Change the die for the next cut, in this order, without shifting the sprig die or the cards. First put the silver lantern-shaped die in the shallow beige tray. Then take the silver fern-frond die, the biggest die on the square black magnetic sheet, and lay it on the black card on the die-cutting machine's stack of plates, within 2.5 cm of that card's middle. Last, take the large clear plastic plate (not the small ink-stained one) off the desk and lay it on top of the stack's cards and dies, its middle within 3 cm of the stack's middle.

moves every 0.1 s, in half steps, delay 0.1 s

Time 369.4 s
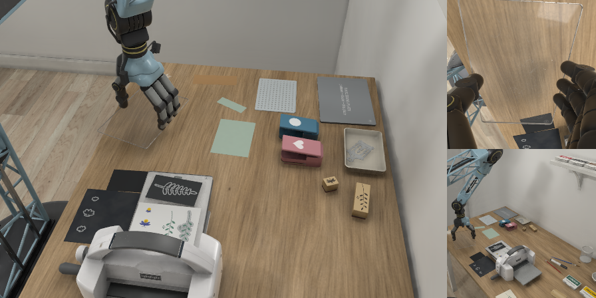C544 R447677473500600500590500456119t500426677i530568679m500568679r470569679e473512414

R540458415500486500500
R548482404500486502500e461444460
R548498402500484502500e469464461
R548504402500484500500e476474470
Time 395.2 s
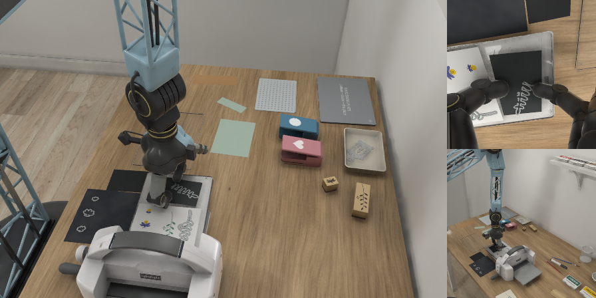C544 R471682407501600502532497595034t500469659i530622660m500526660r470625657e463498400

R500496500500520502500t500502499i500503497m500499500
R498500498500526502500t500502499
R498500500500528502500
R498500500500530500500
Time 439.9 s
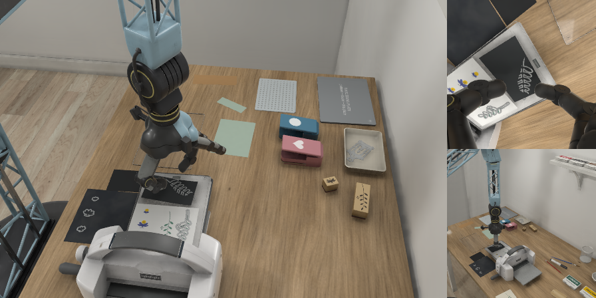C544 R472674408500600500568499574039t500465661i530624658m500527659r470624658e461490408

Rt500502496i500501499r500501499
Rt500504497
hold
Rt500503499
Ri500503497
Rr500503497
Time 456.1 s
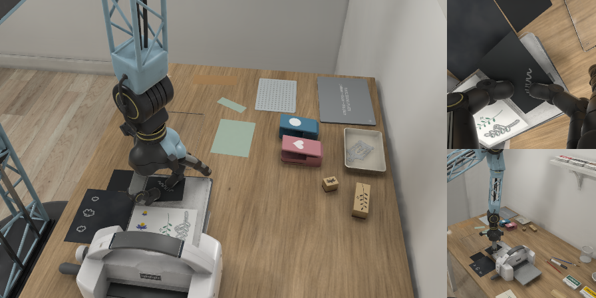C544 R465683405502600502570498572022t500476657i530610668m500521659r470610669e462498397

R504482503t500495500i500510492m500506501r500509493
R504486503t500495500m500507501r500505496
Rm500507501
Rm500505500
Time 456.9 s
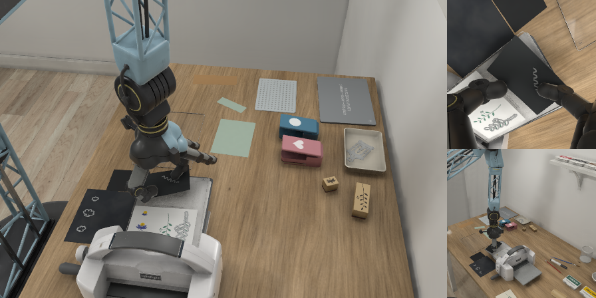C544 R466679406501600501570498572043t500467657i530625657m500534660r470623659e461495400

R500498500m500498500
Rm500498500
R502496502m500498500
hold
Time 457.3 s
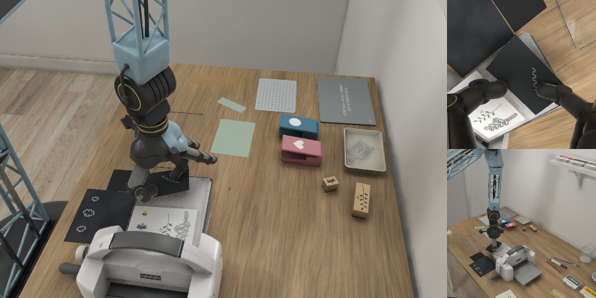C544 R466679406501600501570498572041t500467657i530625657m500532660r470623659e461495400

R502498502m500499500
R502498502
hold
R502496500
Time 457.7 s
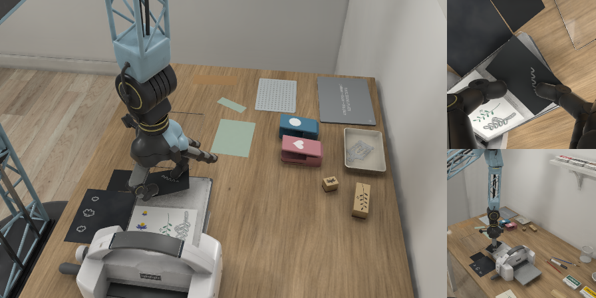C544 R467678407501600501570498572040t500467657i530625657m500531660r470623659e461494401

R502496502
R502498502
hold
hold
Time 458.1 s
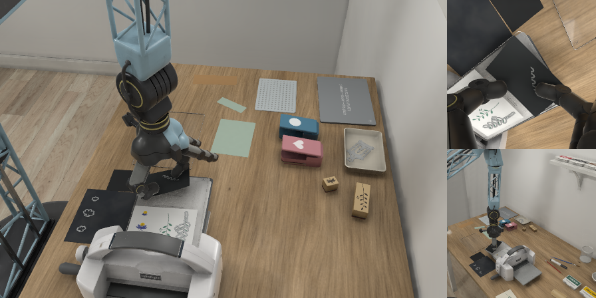C544 R467678407501600501570498572040t500467658i530625657m500531660r470623659e461494402

hold
hold
R502502502503500496500t500503501m500497500r500502498
R504502503507500493500t500501500i500498501m500498499r500501499
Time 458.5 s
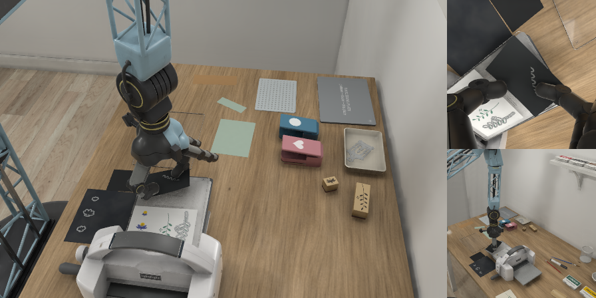C544 R467678407501600502570498572040t500467658i530625657m500530660r470623659e461494402

R504502503509502491500t500501500i500497503m500498499r500499501
R504502503509500491500t500501499i500496503m500498499r500499501
R503502507509500491500i500494505r500499501
R503502507509500491500t500501500i500495504m500499500r500499501
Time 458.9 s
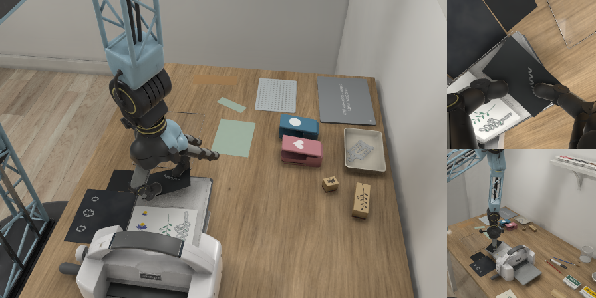C544 R468679408507599507569490571036t500469657i530621660m500528659r470621660e458495390

R504502503509500491500t500501500i500496503m500499500
R504502503509500491500r500499501
R503502505509500491500t500501500m500499500r500499501
R503502505509500491500t500501500i500499501
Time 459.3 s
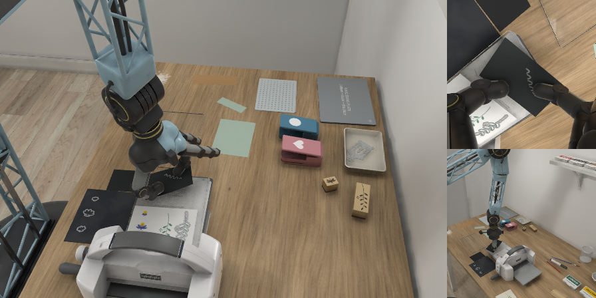C544 R469679409513598513569482570034t500470657i530616664m500527659r470620661e453498377

R503502505509502491500t500501500m500499500
R503500505509502491500t500501500
R504500503509500491500
R504500503509500491500t500501500m500499500
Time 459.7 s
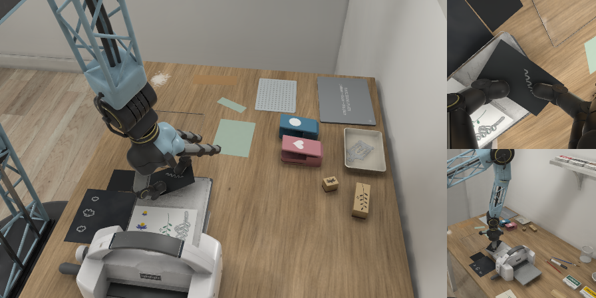C544 R470679410519596519568474569032t500471658i530616664m500526659r470620661e447502365

hold
Rt500501500
hold
Rt500501500m500499500
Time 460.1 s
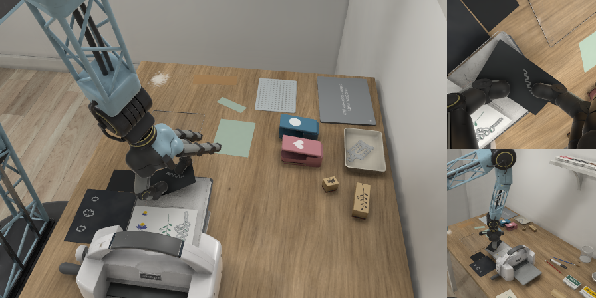C544 R470679410521595522567470568031t500471658i530615665m500525659r470620661e443505358

hold
hold
Rt500501499
hold
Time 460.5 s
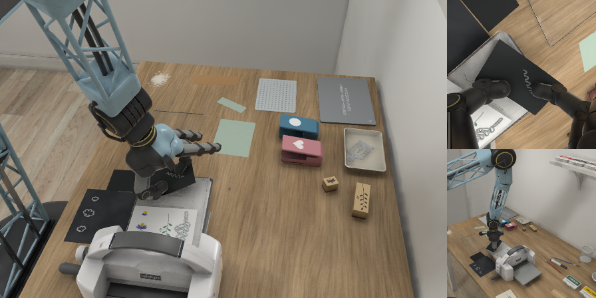C544 R470679410521595522567469568030t500472658i530615665m500525659r470620661e443505358

Rt500503499m500497499
Rt500507498i500498501m500490496r500499501
Rt500512496i500496503m500483492r500496503
Rt500514494i500492505m500480490r500493505
Rt500512495i500492505m500484493r500493505
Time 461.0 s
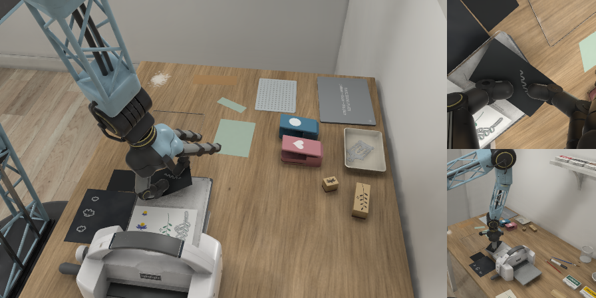C544 R470679410521595522567469568015t500478656i530613666m500516656r470618663e443505358

Rt500510497i500492505m500487495r500492505
Rt500507500i500492505m500490496r500492505
Rt500504502i500492505m500493498r500492505
Rt500502502i500494503m500496499r500492505
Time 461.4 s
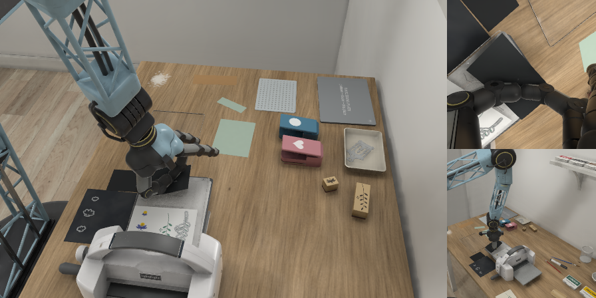C544 R470679410521595522567469568000t500489652i530604672m500507655r470608669e443505358

Rt500500503m500498500r500492504
Rt500500503i500498501m500499501
R500502502t500499503i500498500m500500501
R500504502i500502499m500501501r500501499
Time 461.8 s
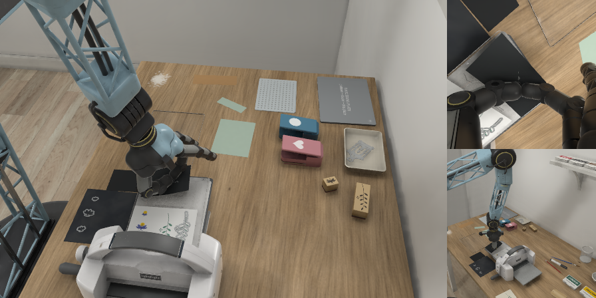C544 R470679410521595522567469568000t500489655i530598675m500508658r470599675e443505358

R502504500t500499502i500512493m500502501r500511494
R502504500i500518490r500516490
Ri500517489r500517490
R500504500i500512491r500512491
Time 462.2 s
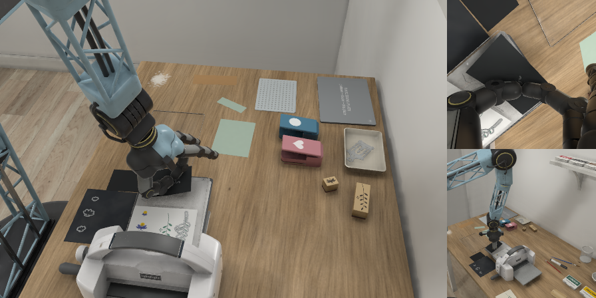C544 R470680410521595522567469568000t500488657i530608670m500510660r470607670e443506358

R500504500i500508494r500508494
Ri500505496
R500504502i500503498r500503497
hold
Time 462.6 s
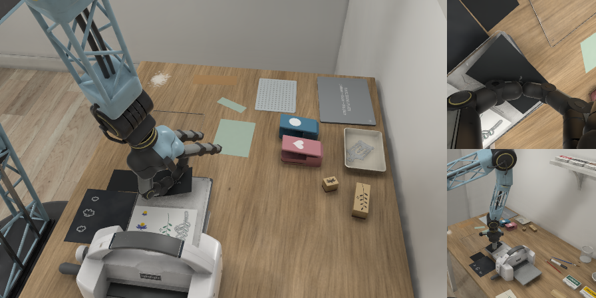C544 R470681410521595522567469568000t500489656i530621660m500511660r470620661e444506358

R500498500i500501499r500502499
hold
Ri500501499
hold
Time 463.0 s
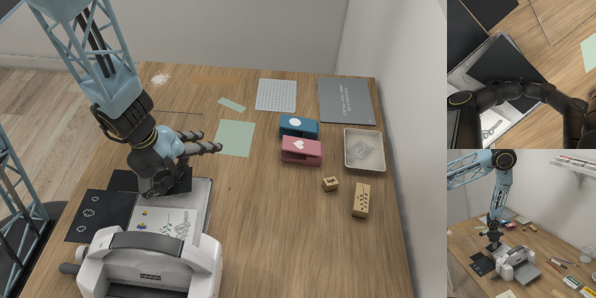C544 R470681410521595522567469568000t500489657i530620661m500511660r470623658e444506358

hold
Rr500501499
Ri500504497
R500502500t500496501m500501499
Rt500497501m500501500r500501499
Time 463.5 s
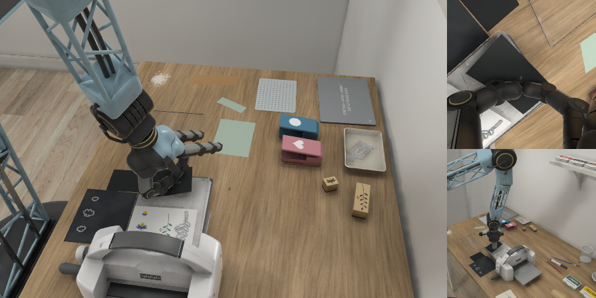C544 R470681410521595522567469568000t500489657i530622659m500511660r470623658e444506358

R498504500t500493502i500502498m500505500r500501499
Rt500496502m500502500
R500502500t500492502m500506500
Rt500488503m500509500
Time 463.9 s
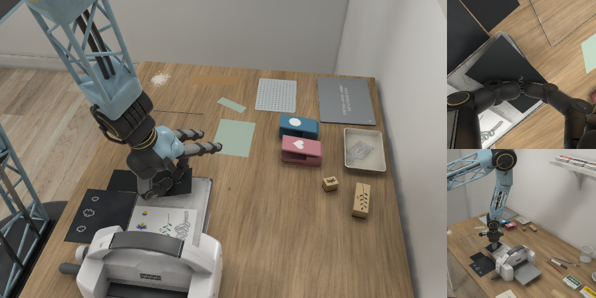C544 R470681410521595522567469568004t500486656i530625657m500514660r470624657e444507357

Rt500486502m500511499
R500502500t500493501m500505500
Rt500497500m500501500
hold
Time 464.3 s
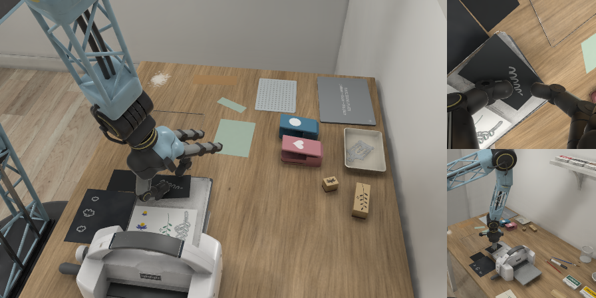C544 R470681410521595522567470568024t500475658i530625657m500523660r470624657e444507358

Rm500499500
Rt500499501
hold
Rt500499501
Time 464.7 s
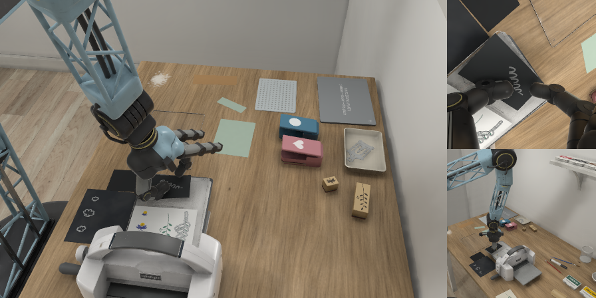C544 R470681410521595522567470568023t500476657i530625657m500522660r470624657e444507358

hold
hold
R500494500t500500501
R498484500t500498501m500501500
R496482497496496501500
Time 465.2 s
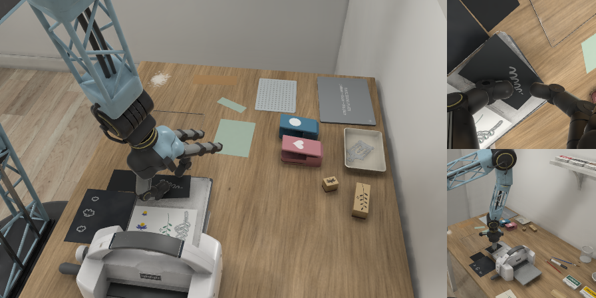C544 R470681410521595522567470568023t500476658i530625657m500522660r470624657e444506358

R493482495491494507500m500502500
R491484493486492512500t500499500
R487484490484490516500e544450605
R488482488482488516500t500498500m500502500e544454617
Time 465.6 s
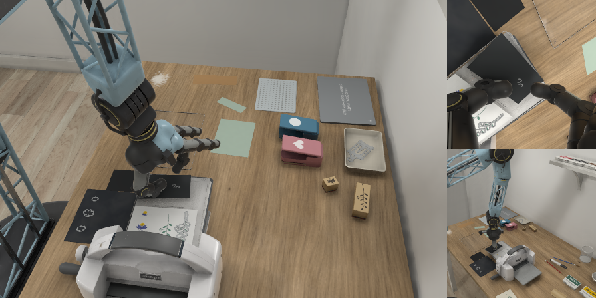C544 R469677409516597517566476572026t500474658i530625657m500523660r470624657e447499368

R490484488482488516500t500499500m500501500e541458623
R491486491484492514500t500498500m500501500e536470614
R495490493488494510500t500499500m500501500e527478593
R497494495493496507500e518488561
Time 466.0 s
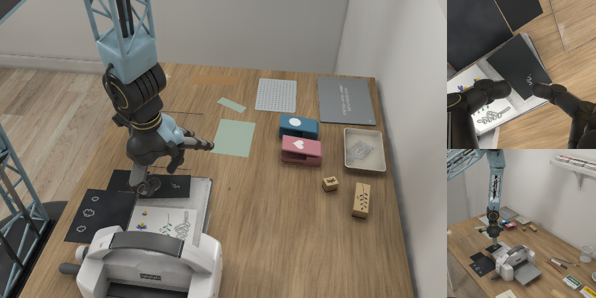C544 R466674407506600507561491578028t500473658i530625657m500525660r470624657e455491389

R498498498
R500500500498500502500
R500500500
hold
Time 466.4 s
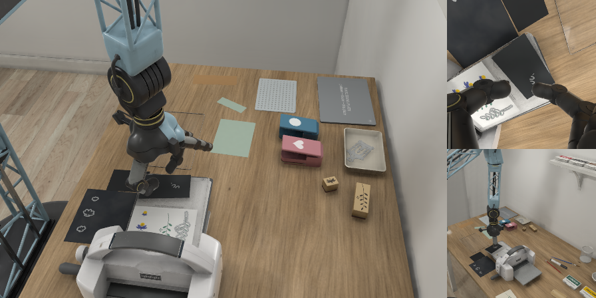C544 R466673406503600504560495580030t500473658i530625657m500526660r470624657e457489397

Rt500495506m500505505
Rt500479517m500523516
Rt500456520m500546519
Rt500448513m500550512
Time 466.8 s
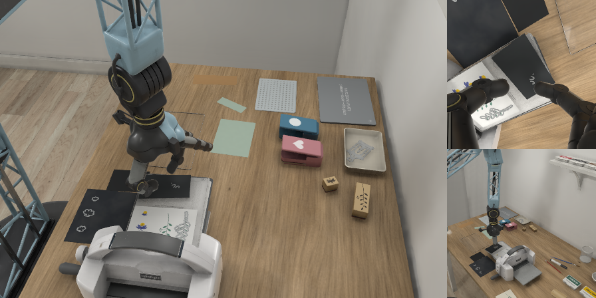C544 R466673406503600503560496580044t500466665i530625657m500534668r470624657e457489397

Rt500460503m500539501
Rt500478498m500521497
Rt500487497
hold
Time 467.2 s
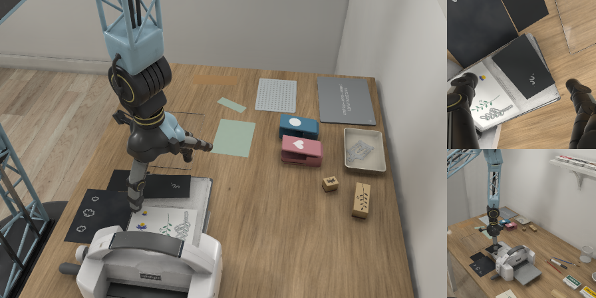C544 R466673406503600503560496580149t500415678i530625657m500587679r470624657e457489397

Rt500497498m500499500
Rt500503499m500495500
Rt500507499m500492500
Rt500509500m500490500
